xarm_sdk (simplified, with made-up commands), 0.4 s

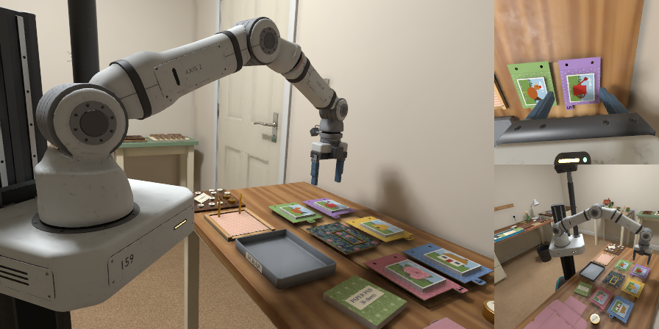R 408 616 106, 0 0 -100, 68 74 0, 88. Base. Camera 477 -403 363, -31 93 -22, 94 32 4
arm.set_servo_cartesian([408.1, 616.2, 105.9, 179.9, 0.0, 137.3])
arm.set_gripper_position(680)
base.move(0.0, 0.0, 0.0)

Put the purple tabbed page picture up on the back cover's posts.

arm.set_servo_cartesian([405.6, 622.1, 87.0, 179.7, -0.2, 137.3])
